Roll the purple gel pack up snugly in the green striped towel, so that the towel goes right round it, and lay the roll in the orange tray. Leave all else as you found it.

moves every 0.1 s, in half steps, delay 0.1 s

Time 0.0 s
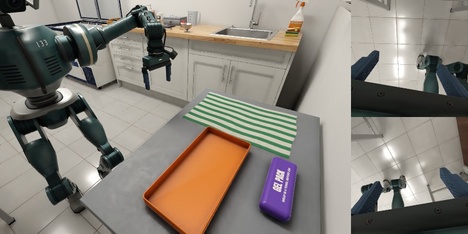C536 R369564277500600500429500430110e301523306 L480584426501600499429500430110e457525498

hold
B501501501
B505504503
B510509506
B515513510
B520517513
B524521515
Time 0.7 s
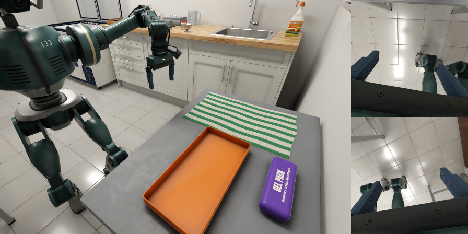C536 R377564277500600500430500428110e308523305 L485584428501600499430500428110e461525500

B528524518
B531527520
B535530522
B538533524
B540535526
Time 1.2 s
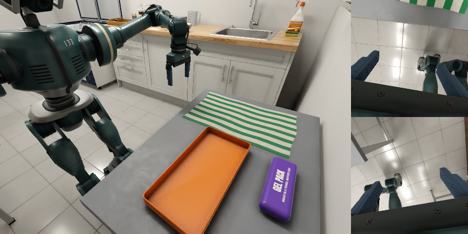C536 R408564279500600500435500424110e338523302 L506584437501600499436500424110e476525507

B541537527
B542538528
B543538528
B544539528
B543539528
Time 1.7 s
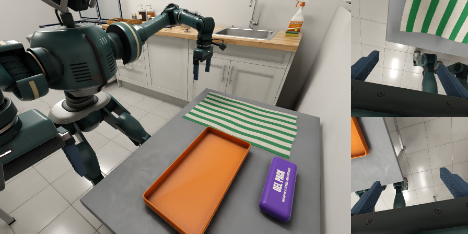C536 R454564285500600500444500417110e382523300 L535584453501600499444500417110e498525519

B542538528
B541536527
B539534525
B536532524
B533529522
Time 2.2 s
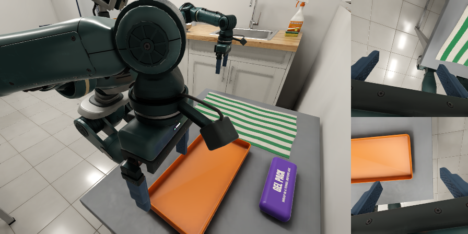C536 R499564296500600500453500412110e426523304 L562584471501600500453500412110e518525533

B530526519
B527523517
B522519514
B518515512
B513511509
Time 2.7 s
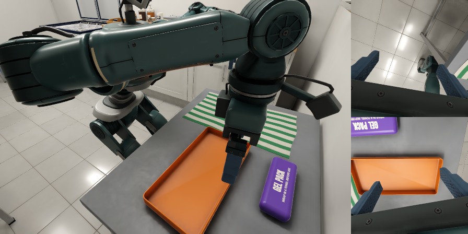C536 R529564306500600500459500409110e455523309 L579584486501600500459500409110e531525544

B508507505
B504503502
hold
hold
hold
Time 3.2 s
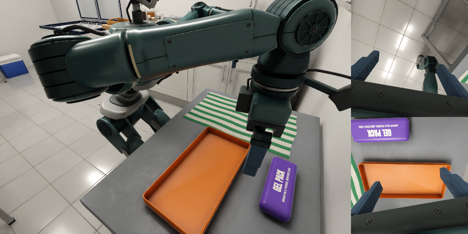C536 R537564309500600500461500408110e463523310 L583584489501600500461500408110e535525547

hold
hold
R516510502500522500481
R532520503500544500500
R538526503500554500500
R538524503500554500500
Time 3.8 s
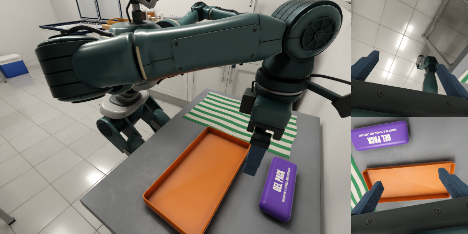C536 R540566309500600500446500416100e466523311 L583584489501600500461500408110e535525547

R538524503500554500500
R538524503500554500500
R538524503500554500500e534498515
R538526503500554500500
R538524503498554500500
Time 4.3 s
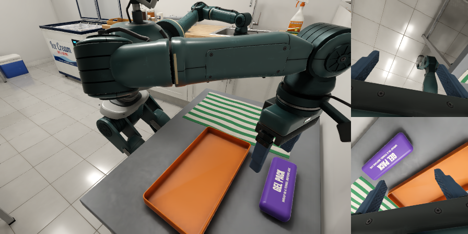C536 R551573310500600500411500454091e476524314 L583584489501600500461500408110e535525547

R536526503498554500500
R536526503500554498500
R536528503500554498500
R534530503500554500500
R532532503500554500500
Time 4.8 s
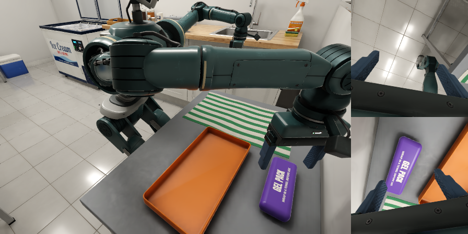C536 R561581311500600500400500504091e486526319 L583584489501600500461500408110e535525547

R530532503500554500500
R528536503498552500500
R524542501498542500500
R518548499500532498500
R510546500500518498500
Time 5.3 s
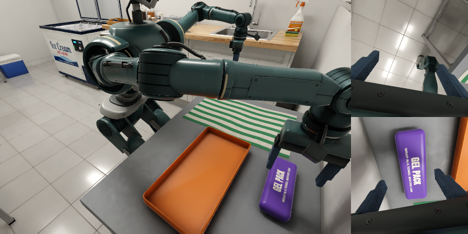C536 R569590312499600500413499550091e495531324 L583584489501600500461500408110e535525547

R504538502e508510502
R502522502
hold
hold
hold
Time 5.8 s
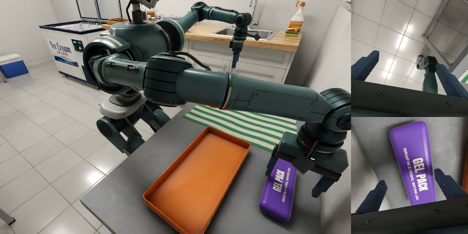C536 R570599312500600500417500557091e497534324 L583584489501600500461500408110e535525547

R488504506
R476512513
R480524509
R492536504500500502469
R498536502
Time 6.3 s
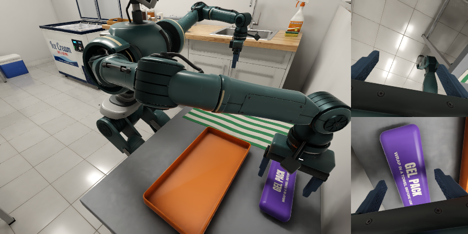C536 R567602314500600500417500556091e493534321 L583584489501600500461500408110e535525547

R500526500
R498514500
R500506500
hold
hold
R500476500
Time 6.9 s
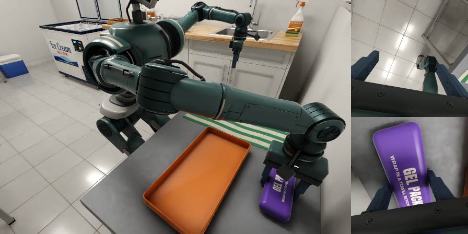C536 R567607314500600500417500556065e494537321 L583584489501600500461500408110e535525547

R500448504
R501422524
R497414548
R498436580
R497470606e498466512
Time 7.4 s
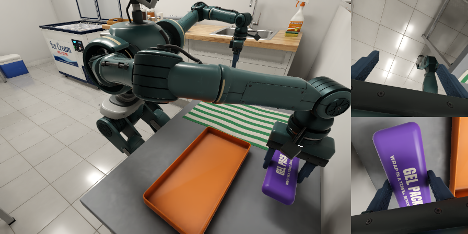C536 R566593320499600500417500556065e492530322 L583584489501600500461500408110e535525547

R496492618e506474516
R496500618502502500500e513478520
R496502620e521482525
R496502620e527484531
R496502620e531484537
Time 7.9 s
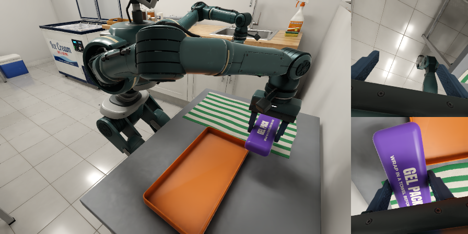C536 R565590351500600500418500557065e495523327 L583584489501600500461500408110e535525547

R496502618e535486543
R498502618500500498500e537488549
R496506618e540492555
R495520608500502500500e540500555
R497536592e538510551
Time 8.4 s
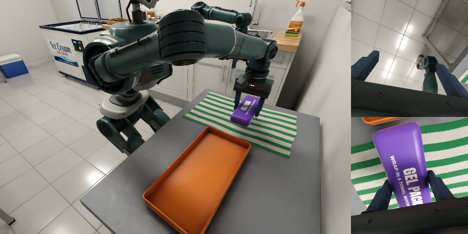C536 R563592383500600500418500557065e505519340 L583584489501600500461500408110e535525547

R498550560e531520535
R499556530e521526517
R500548510e512522508
R500536502500500500522
R500518500
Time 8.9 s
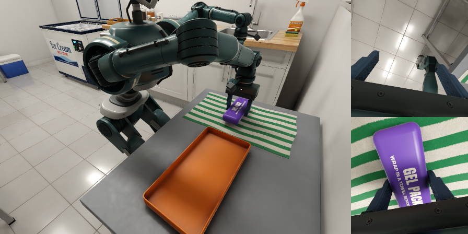C536 R563604398500600500419500558065e512524348 L583584489501600500461500408110e535525547

hold
hold
hold
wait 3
L500500502
L498500506500498500500
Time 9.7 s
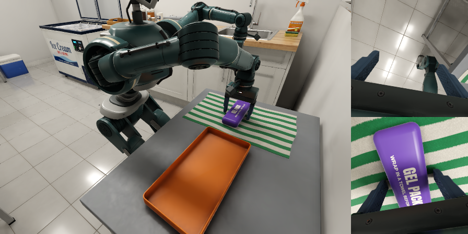C536 R563607398500600500419500558087e513525349 L583584489501600500461500408110e535525547

L496498514
L493498520500496500500e486508512
L491500524500494500500e482510517
L489500528500494502500e481518519
L487502530500494502500e481524519
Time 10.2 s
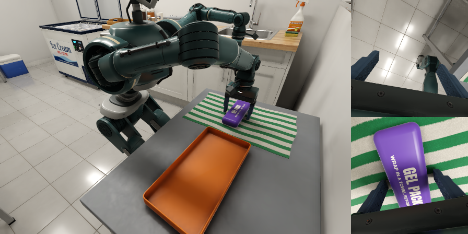C536 R563607398500600500419500558087e513525348 L582584493501600500463500407110e532528550

L485504526500494502500e481532521
L483508523498496502500e481538521
L481512519498498504500e485546518
L480512511498500504500e490546512
L480514503496502504500e494550508
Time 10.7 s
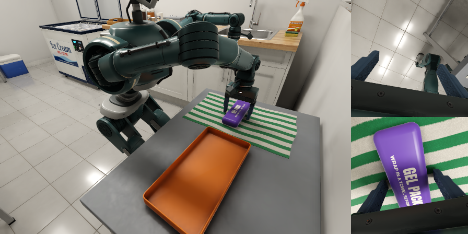C536 R563607398500600500419500558087e513525348 L578586500499600498468498405110e526538555

L482512493496504504500e498556504
L484512484496506504500e510552498
L485512478498510502500e516550492
L489508472500512500500e522550485
L489504468500514500500e525546481
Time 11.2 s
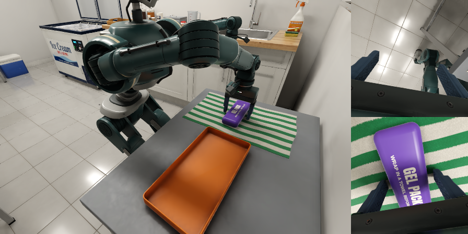C536 R563607398500600500419500558087e513525349 L573589498495600495465494407110e528552556

L493500466500516500500e531536475
L495496466502516498500e533530473
L497494466502514496500e529522477
L497494468502514496500e527516477
L497492474504514496500e527514475
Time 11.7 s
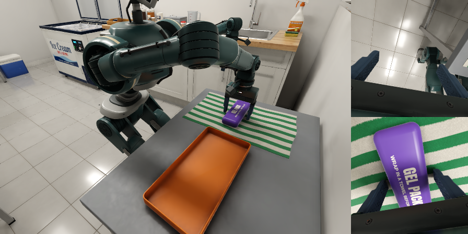C536 R563607398500600500419500558087e513525349 L571589489496600497451495413110e536562549

L499492478504510496500e523508479
L499492482502508496500e518504483
L500494486502506498500e512502492
L500498492502504498500
hold
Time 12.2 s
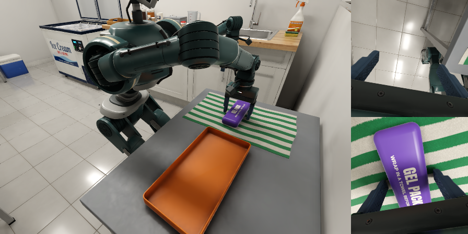C536 R563607398500600500419500558087e513525349 L571587483499600500443500418110e541564544

hold
R500474500 L494502490498500500460e500496502
R496448498500496500460 L485504480498500500460e506492496
R482440495502482498460 L477504473500500500460e512492490
R466448491500466500460 L473506463500500500460e518492485
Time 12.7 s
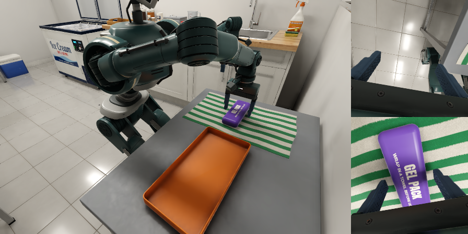C536 R562601398500600500418500557083e511523348 L569587481500600500442500418100e542563544

R454466485500454500460 L469510455500500500460e521494481
R443484484500448500500 L465512451500500500460e527496471
R439492482500446500500 L462512447500500500461e529494471
R439498484500444502500 L460512445e533490463
R440500490500444502500 L458512445e533488463
